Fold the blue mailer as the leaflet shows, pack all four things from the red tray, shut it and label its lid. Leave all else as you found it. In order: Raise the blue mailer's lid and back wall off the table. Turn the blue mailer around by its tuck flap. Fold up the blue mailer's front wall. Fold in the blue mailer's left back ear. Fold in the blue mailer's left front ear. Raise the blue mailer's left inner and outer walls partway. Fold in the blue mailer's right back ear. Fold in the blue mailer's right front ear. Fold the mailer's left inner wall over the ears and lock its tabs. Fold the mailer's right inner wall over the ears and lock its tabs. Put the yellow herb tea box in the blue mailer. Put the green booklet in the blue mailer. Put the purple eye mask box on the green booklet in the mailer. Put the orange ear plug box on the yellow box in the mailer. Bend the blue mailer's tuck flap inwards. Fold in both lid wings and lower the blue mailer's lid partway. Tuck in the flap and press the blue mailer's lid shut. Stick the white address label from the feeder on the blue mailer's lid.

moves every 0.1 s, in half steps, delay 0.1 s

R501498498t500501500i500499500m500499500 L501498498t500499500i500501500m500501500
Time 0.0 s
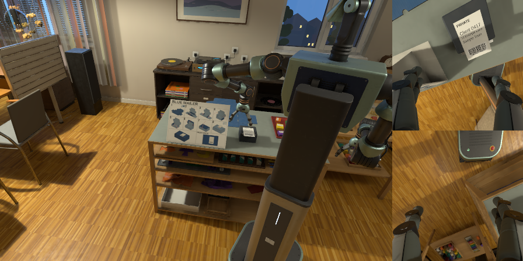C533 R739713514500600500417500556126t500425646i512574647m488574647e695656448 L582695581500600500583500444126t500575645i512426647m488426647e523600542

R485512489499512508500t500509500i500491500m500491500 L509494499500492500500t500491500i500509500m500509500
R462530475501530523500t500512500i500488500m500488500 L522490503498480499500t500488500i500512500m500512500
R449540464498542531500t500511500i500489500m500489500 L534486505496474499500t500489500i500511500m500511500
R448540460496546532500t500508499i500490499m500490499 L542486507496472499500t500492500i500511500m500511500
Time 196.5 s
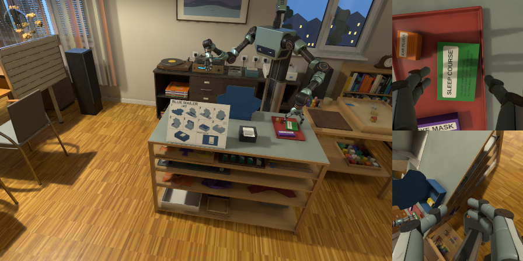C533 R537665771510585449456550575038t500472645i512527646m488527647e592654834 L702728642505598517595501470101t500560646i512441647m488441647e747632684

L494512504
L485504508
L476498509
L474496510
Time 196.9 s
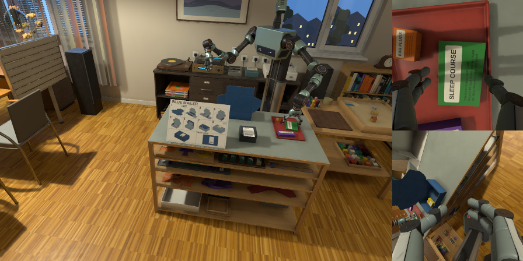C533 R537665771510585449456550575038t500472645i512527646m488527647e592654834 L700731643505599517595500470101t500560646i512441647m488441647e745638687

L483500507
L501506504
L510510503
L510512501
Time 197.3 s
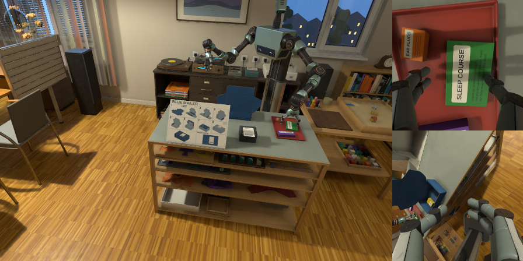C533 R536665771510585449456550575038t500472645i512527646m488527647e592654834 L697731644505599516595500470101t500559646i512441647m488441647e743641688

L506514502t500501500
L506514502
Lt500502500
hold
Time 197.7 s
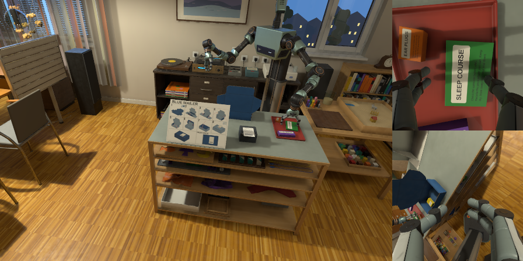C533 R536666772510585449456550575038t500472645i512527646m488527647e592654834 L697732644507599515595498470101t500559645i512441647m488441647e742642688

hold
hold
Lt500494501i500504500m500504500
hold
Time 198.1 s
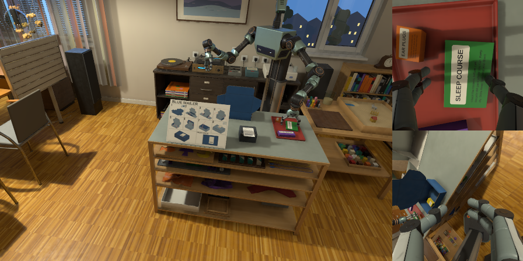C533 R536665771510585449456550575038t500472645i512527646m488527647e592654834 L697732644507599516595498470102t500561645i512441647m488441647e742642688

Li500504500m500505500
Li500504500m500505500
Li500504500m500505500
Lt500498501i500504500m500505500
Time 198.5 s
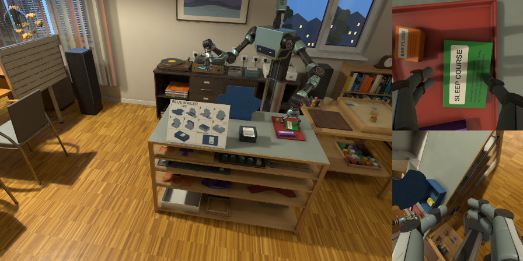C533 R537665771510585449456550575038t500472645i512527646m488527647e592654834 L698732644507599516595498470095t500559645i512446647m488447647e743642688

Lt500500501i500505500m500505500
Li500505500m500505500
Li500505500m500505500
Li500505500m500505500
Lt500499500i500505500m500505500
Li500505500m500505500
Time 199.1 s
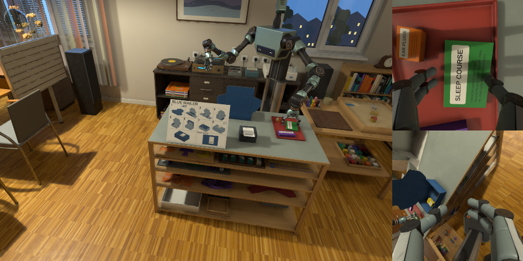C533 R536665772510585449456550575038t500472645i512527646m488527647e592654834 L697732644507599516595498470087t500560645i512455647m488456647e743642688

Li500505500m500505500
Li500505500m500505500
Li500505500m500505500
Li500505500m500505500
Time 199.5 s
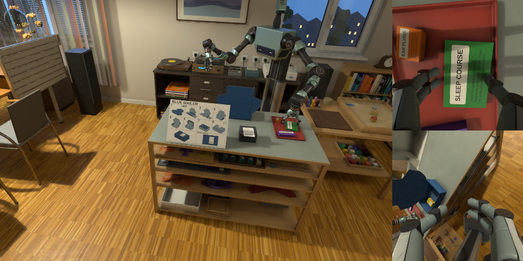C533 R537665772510585449456550575038t500472645i512527646m488527647e592654834 L697732644507599516595498470081t500559645i512460647m488461647e743642688

Li500505500m500505500
Li500505500m500505500
Li500505500m500505500
Li500505500m500505500
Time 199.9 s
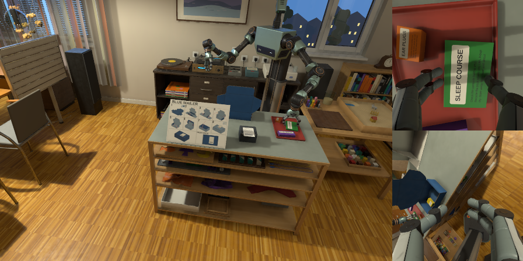C533 R537665772510585449456550575038t500472645i512527646m488527647e592654834 L697732644507599516595498470077t500559645i512465647m488466647e743642688

Li500505500m500505500
Li500505500m500500499
Li500505500
Lt500491501i500501500m500502500
Lt500486501i500504499m500505500
Lt500485501m500506500
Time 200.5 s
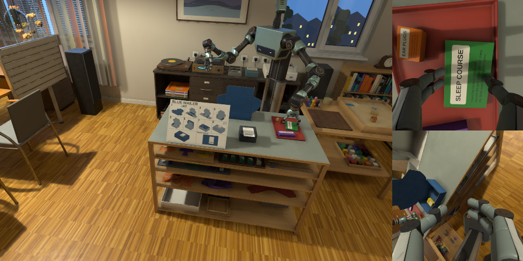C533 R536665772510585449456550575038t500472645i512527646m488527647e592654834 L697732644507599516595498470073t500559645i512469647m488467646e743642688

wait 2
Li500506499m500507499
Lt500487501m500508499
Lt500485501i500507499
Lm500509498
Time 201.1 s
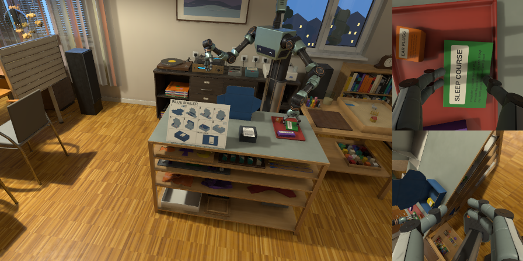C533 R537665772510585449456550575038t500472645i512527646m488527647e592654834 L698732644506599516595499470070t500556644i512470647m488467647e743642688

Lt500484501i500508498m500510498
L501500503t500491501i500504499m500506499
L501486503t500499500i500500501m500501500
L501476496t500502500i500497501m500499500
L504476480497500503500t500504499i500496500m500497500
L506484468495500503500t500508500i500483500m500483500
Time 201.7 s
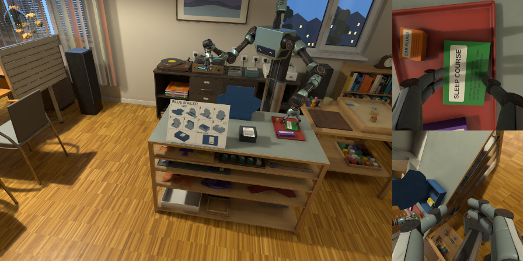C533 R537665771510585449456550575038t500472645i512527646m488527647e592654834 L697730643505599516595500470070t500556645i512470647m488467647e744638686

L506492462493500502500t500510500i500475500m500478500
L506498462493500502500t500505501
L505502472493500502500t500498501
L504502482t500493500
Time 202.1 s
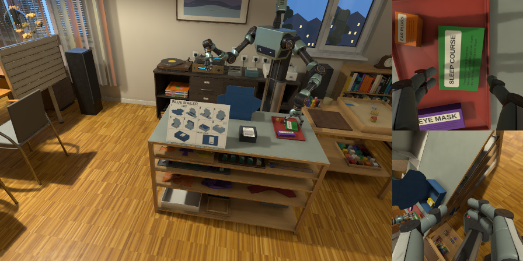C533 R537665771510585449456550575038t500472645i512527646m488527647e592654834 L699728635504599512595500470099t500565645i512449647m488448647e742638685

L502500494497500501500t500493501
Lt500495500
hold
hold
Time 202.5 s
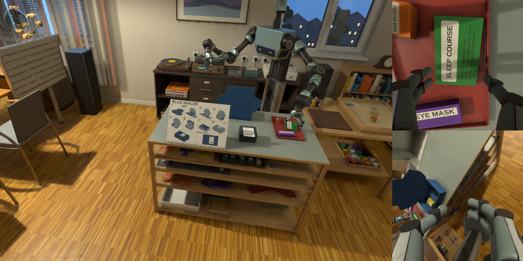C533 R537665771510585449456550575038t500472645i512527646m488527647e592654834 L699729633503599510595500470095t500558646i512445647m488445647e741639685

hold
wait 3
L499508504
L498520506
L499522504
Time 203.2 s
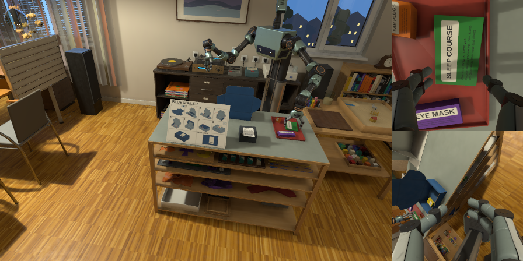C533 R537665771510585449456550575038t500472645i512527646m488527647e592654834 L699730633503599510595500470094t500556645i512444647m488445647e741640685

L499514502
L499506502
hold
hold
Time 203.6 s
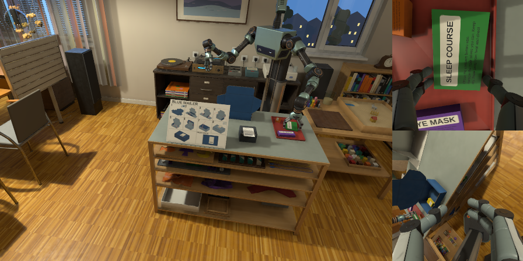C533 R537665771510585449456550575038t500472645i512527646m488527647e592654834 L698734633503599510595500470094t500556645i512444647m488445647e739643687

Lt500496500i500504500m500505500
hold
Li500504500
Lt500497500i500504500m500505500
Lt500502500i500504500m500505500
Li500499500m500501500
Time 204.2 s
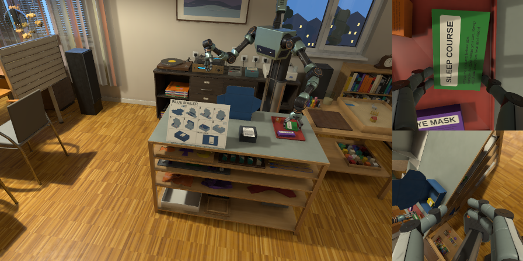C533 R537665771510585449456550575038t500472645i512527646m488527647e592654834 L698734633503599510595501470087t500553645i512448647m488448646e739643687

Lt500495500i500503500m500504500
Lt500488501i500508501m500508501
Lt500482500i500513500m500513500
Lt500485500m500514500
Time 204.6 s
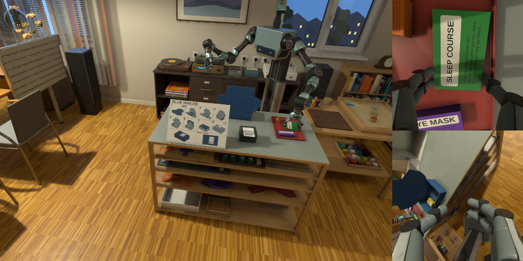C533 R537665771510585449456550575038t500472645i512527646m488527647e592654834 L698734633503599510595500470086t500553645i512449647m488449646e739643687

Lt500485500i500513500m500514500
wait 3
L503492503
L503484503
L501470503
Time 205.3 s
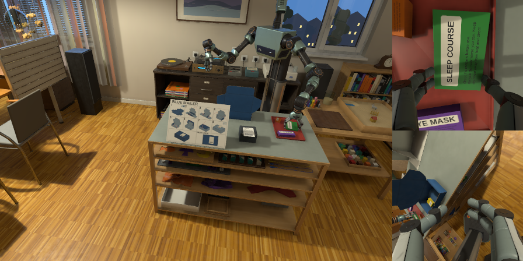C533 R537665771510585449456550575038t500472645i512527646m488527647e592654834 L699733633503599510595500470084t500553646i512451647m488451647e739643687

L499464504
L499472502
L501488503
hold
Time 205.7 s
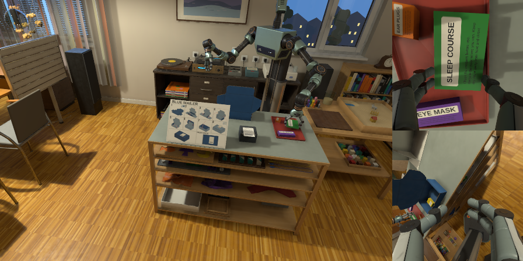C533 R537665771510585449456550575038t500472645i512527646m488527647e592654834 L698728633503599510595500470084t500553646i512451647m488451647e742638685

hold
L493486540500484500500t500482499i500513499m500514499
L484474581500468500500t500480499i500514499m500515500
L472468598500462500500
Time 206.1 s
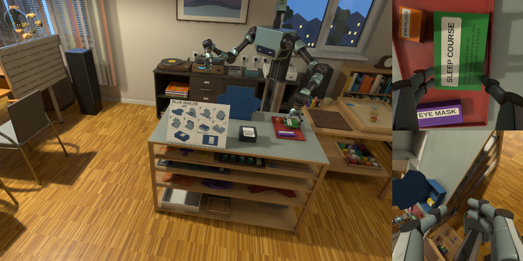C533 R537665771510585449456550575038t500472645i512527646m488527647e592654834 L697727638502599510597500478084t500553646i512451647m488451646e744636685

L458466596500460500500
L442468586502460501500
L433468577502462501500
L426468564502462501500
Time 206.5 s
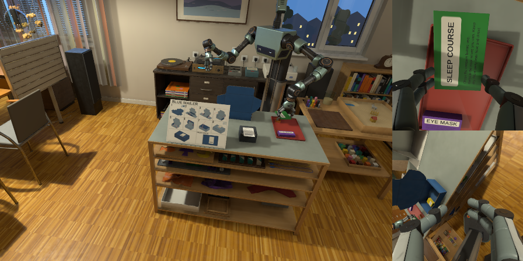C533 R537665771510585449456550575038t500472645i512527646m488527647e592654834 L687720657499599510600500506084t500552646i512451647m488451647e750623682

L422470559502464501500
L418472553500466500500
L412472549500466500500
L409474542500466500500
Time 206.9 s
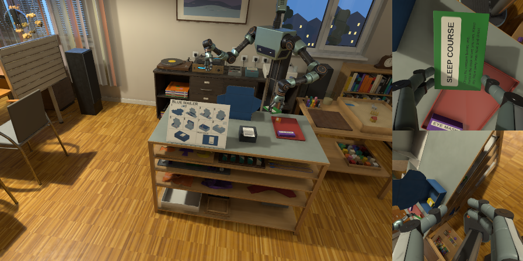C533 R537665771510585449456550575038t500472645i512527646m488527647e592654834 L667714670496599510593500536084t500552646i512451647m488451647e743645691

L405476539500466500500
L404478536500466500500
L407480535500468500500
L406482530500468500500
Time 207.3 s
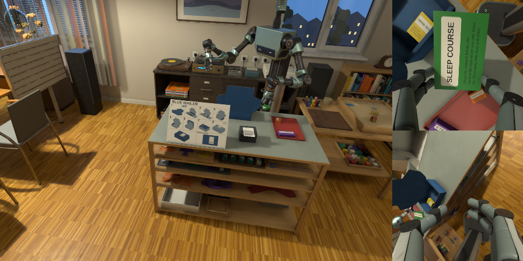C533 R536665771510585449456550575038t500472645i512527646m488527647e592654834 L648710676495599509583500556084t500552646i512451647m488451647e727661700

L405484528499466502500
L401486527499462502500
L403490525500462500500
L404492523500462500500
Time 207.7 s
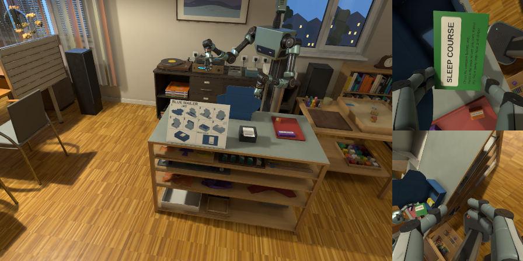C533 R537665771510585449456550575038t500472645i512527646m488527647e592654834 L627707682492599507565500576084t500552646i512451647m488451647e702671712

L410498519499460502500
L417504517499458502500
L429508517500458500500
L444516516499458502500
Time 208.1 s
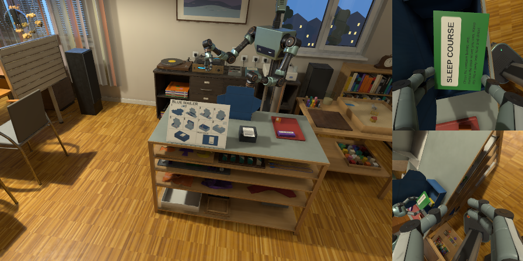C533 R536665771510585449456550575038t500472645i512527646m488527647e592654834 L606708686491600504536499593084t500552646i512451647m488451647e678669723

L458520514499460502500
L479514508499476502500
hold
hold
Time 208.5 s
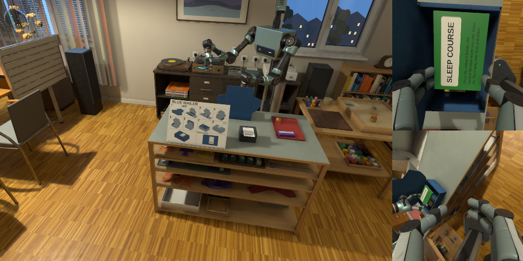C533 R536666772510585449456550575038t500472645i512527646m488527647e592654834 L600711688490599502518500598084t500552646i512451647m488451647e674668726

hold
L504496501500500500500
hold
L502510501
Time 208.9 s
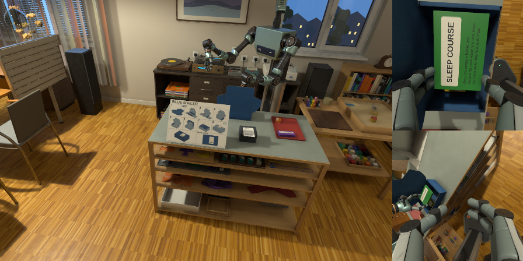C533 R537665771510585449456550575038t500472645i512527646m488527647e592654834 L600711688490599502518500598084t500552646i512451647m488451647e674668726

L500536500
L501554503
L501558503
L499556502
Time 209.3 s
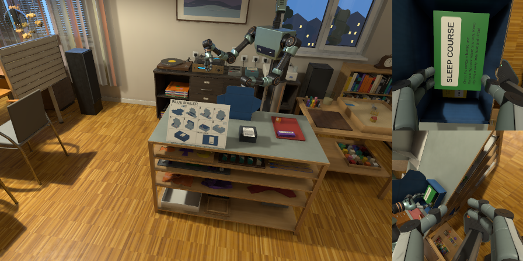C533 R536665771510585449456550575038t500472645i512527646m488527647e592654834 L600720688490599502518500598084t500552646i512451647m488451647e674669726

L500556500
L500546500
L502534501
L502518501
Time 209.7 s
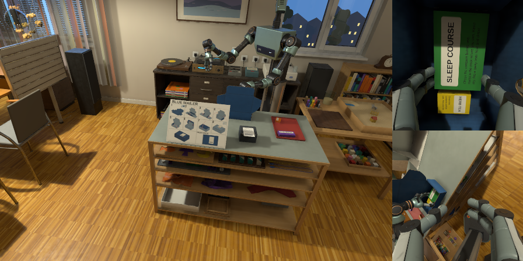C533 R536665771510585449456550575038t500472645i512527646m488527647e592654834 L599732688490600502518500598084t500552646i512451647m488451647e675669726

L502508501
L502504501
L502500501
hold
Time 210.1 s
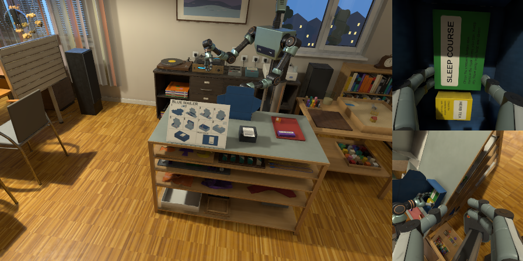C533 R536665771510585449456550575038t500472645i512527646m488527647e592654834 L599734688490599502518500598084t500552646i512451647m488451647e674669726

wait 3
Lt500485500i500511500m500512500
Lt500495500i500504500m500504500
L502498501t500501500i500499500m500499500
Lt500502500i500498500m500498500
Lt500503500i500497500m500497500
Lt500504500i500496500m500496500
Lt500505500i500494500m500494500
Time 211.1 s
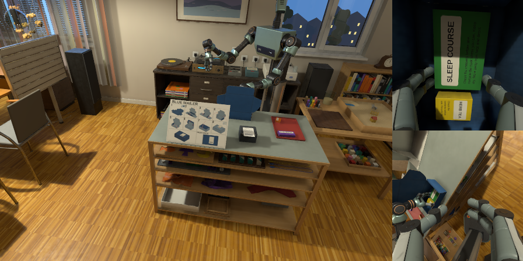C533 R536665771510585449456550575038t500472645i512527646m488527647e592654834 L599734688490599502518500598090t500556646i512448647m488448647e675669726

Lt500503500
Lt500501500
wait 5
L502496501
L502488501
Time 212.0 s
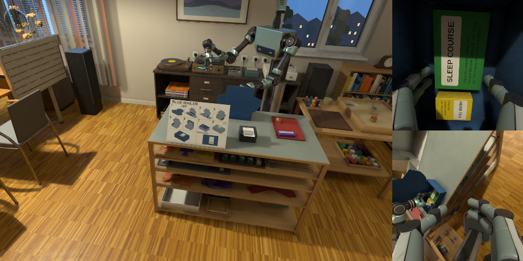C533 R536665771510585449456550575038t500472645i512527646m488527647e592654834 L599734688490599502518500598098t500559646i512443647m488443647e674669726

L502478501
L502460501
L502448501
L503462503
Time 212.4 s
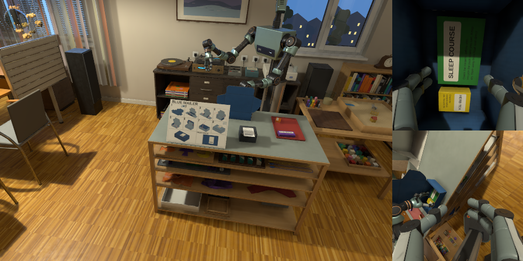C533 R536665771510585449456550575038t500472645i512527646m488527647e592654834 L599726688490599502518500598098t500559646i512443647m488443647e675669726

hold
L502498501
hold
L503492499t500494500i500504500m500504500
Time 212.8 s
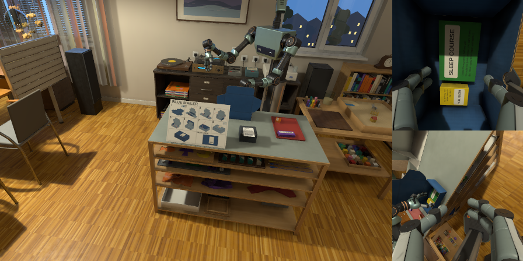C533 R536665772510585449456550575038t500472645i512527646m488527647e592654834 L599725688490599502518500598098t500559646i512443647m488443647e675669727

L503468499t500486500i500511500m500512500
L509444499500498500500i500511500m500512500
L543446497499498502500t500492500i500511500m500512500
L583466498501500504500t500497500i500505500m500505500
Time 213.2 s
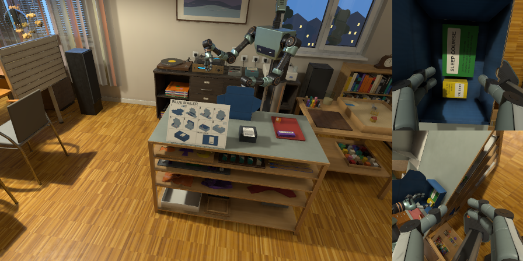C533 R536666771510585449456550575038t500472645i512527646m488527647e592654834 L603716687489599501517500598074t500546646i512454647m488455647e678670726

L605480494500500506500t500497500i500505500m500505500
L609484487500498506500t500495500i500505500m500504500
L607492480501498504500t500502500i500504500m500504500
L602500472501500504500t500489499i500513499m500513499
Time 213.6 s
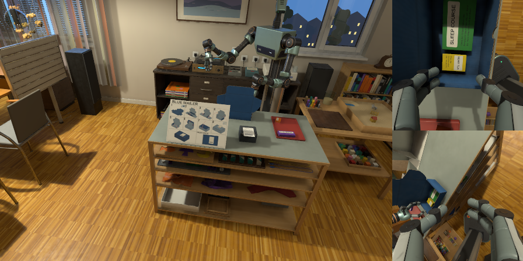C533 R537665772510585449456550575038t500472645i512527646m488527647e592654834 L622713686485599501517501599066t500543646i512458647m488459647e696674723

L596504462503500505500t500496500i500503500m500503500
L593508454503498505500t500486498i500509499m500508499
L588512444t500503500i500495500m500495500
L580514434501498503500t500504500
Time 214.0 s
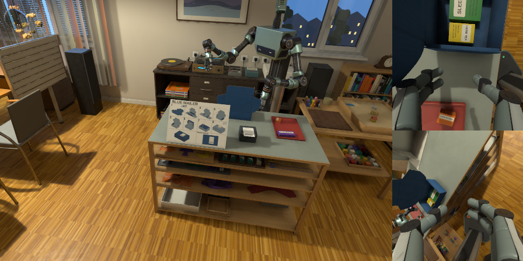C533 R537665771510585449456550575038t500472645i512527646m488527647e592654834 L645715675482598502516501599050t500534645i512466646m488467646e730663704

L570514426501496504500
L564514420
L557512415499498502500
L551512414499496502500
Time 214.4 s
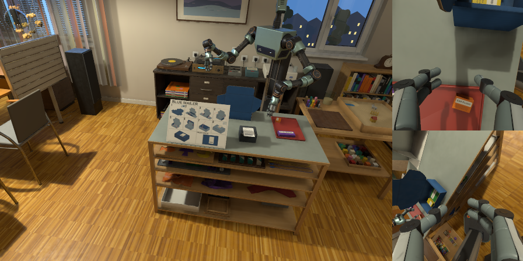C533 R537665771510585449456550575038t500472645i512527646m488527647e592654834 L659718658479598502514501599062t500540645i512461646m488461646e741646691

L548510410500496500500
L546508412
L542504409500498500500
L542504409499496497500
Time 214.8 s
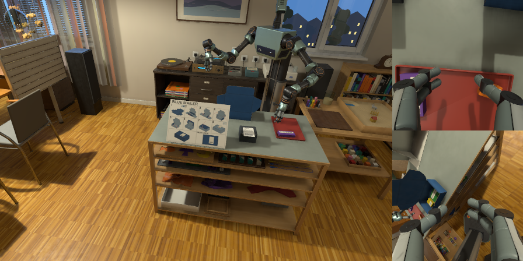C533 R537665771510585449456550575038t500472645i512527646m488527647e592654834 L668720640479598502512500599062t500540645i512461646m488461646e741641687

L543502407499496497500
L545502407499496497500
L549502413499494496500
L551502420497494495500
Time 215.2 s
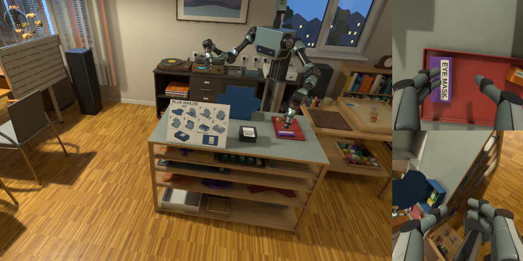C533 R537665771510585449456550575038t500472645i512527646m488527647e592654834 L678721619480598502509500600062t500540645i512461646m488461646e733642683

L533500456
L515498486499500497500
hold
hold
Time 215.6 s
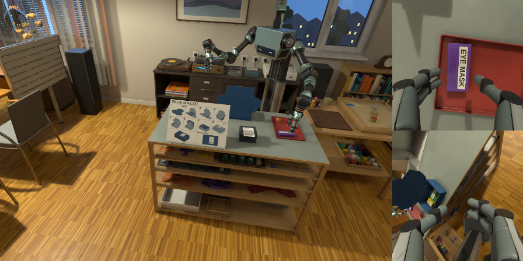C533 R537665771510585449456550575038t500472645i512527646m488527647e592654834 L683722610482598502507500600062t500540645i512461646m488461646e725642680

hold
hold
L500518506
L499538508
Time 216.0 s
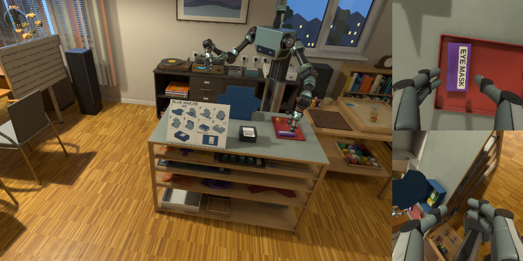C533 R537665771510585449456550575038t500472645i512527646m488527647e592654834 L683722611483598501507500600062t500540645i512461646m488461646e725642680

L500542506
L501536503
L501526503
L501516503
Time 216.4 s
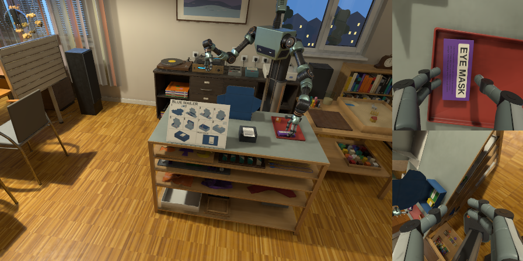C533 R537665771510585449456550575038t500472645i512527646m488527647e592654834 L683732611482598501507500600062t500540645i512461646m488461646e718646681

L501506503
hold
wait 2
Lt500495500i500505500m500505500
hold
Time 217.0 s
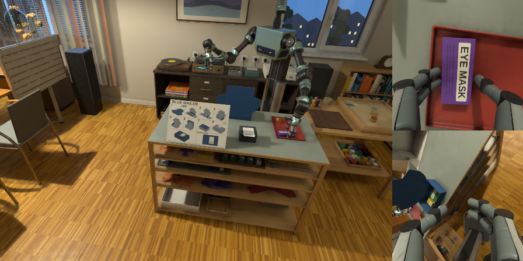C533 R537665771510585449456550575038t500472645i512527646m488527647e592654834 L683733611483598501507500600062t500540645i512461646m488461646e717646681

Lt500495500i500505500
Lt500495500i500505500m500505500
Lt500495500i500505500m500505500
Lt500499500i500500501m500500501
Lt500496500i500502500m500502500
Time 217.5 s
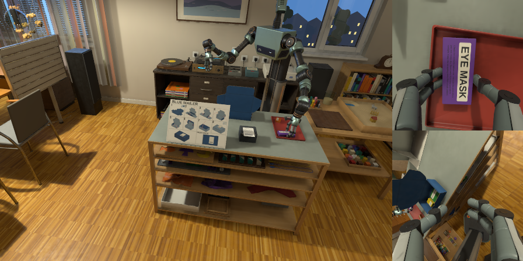C533 R537665771510585449456550575038t500472645i512527646m488527647e592654834 L683733611483598501507500600050t500534645i512466647m488466647e717646681

Lt500492498i500505499m500505499
Lt500490498i500508498m500508498
hold
Lt500490498i500509498m500509498
Li500508499m500508499
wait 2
L501490504
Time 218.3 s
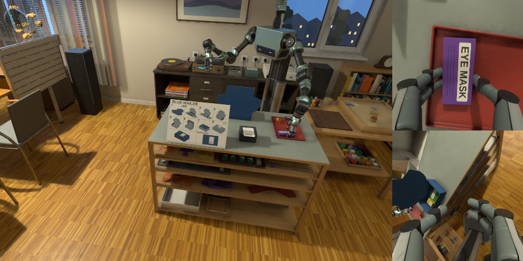C533 R537665771510585449456550575038t500472645i512527646m488527647e592654834 L683733611483598501507500600049t500534645i512467646m488467646e717646681

L501484503
L501470503
L500460506
L491458529
